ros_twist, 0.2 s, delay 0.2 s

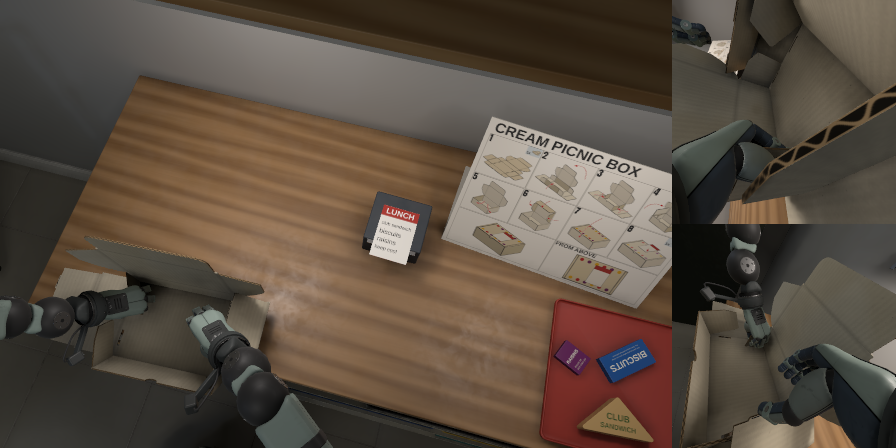R 487 -50 1006, -11 23 -97, 67 74 10, 44, tips 12 11 104, 17 68 105, 3 68 105, -10 68 102. L 530 138 876, 29 15 -95, -50 87 -1, 0, tips 12 -32 105, 17 -40 105, 6 -42 103, -10 -42 101. Base. Camera 406 -318 1952, 35 11 -93, 30 -95 0

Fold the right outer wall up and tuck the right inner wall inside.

right_twist: {linear: {x: -0.052, y: -0.094, z: -0.036}, angular: {x: 0.40, y: 0.16, z: -1.01}}
right_gripper: {position: 0.052}
right_thumb: {thumb_x: -0.001, thumb_y: -0.015, thumb_z: 0.000}
right_index: {index_x: 0.000, index_y: 0.005, index_z: 0.000}
right_middle: {middle_x: 0.000, middle_y: 0.005, middle_z: 0.000}
right_ring: {ring_x: 0.000, ring_y: 0.005, ring_z: 0.000}
left_twist: {linear: {x: 0.000, y: 0.000, z: 0.000}, angular: {x: 0.00, y: 0.00, z: 0.00}}
left_gripper: {position: 0.000}
left_thumb: {thumb_x: 0.000, thumb_y: 0.000, thumb_z: 0.000}
left_index: {index_x: 0.000, index_y: 0.000, index_z: 0.000}
left_middle: {middle_x: 0.000, middle_y: 0.000, middle_z: 0.000}
left_ring: {ring_x: 0.000, ring_y: 0.000, ring_z: 0.000}
cmd_vel: {linear: {x: 0.000, y: 0.000}, angular: {z: 0.00}}
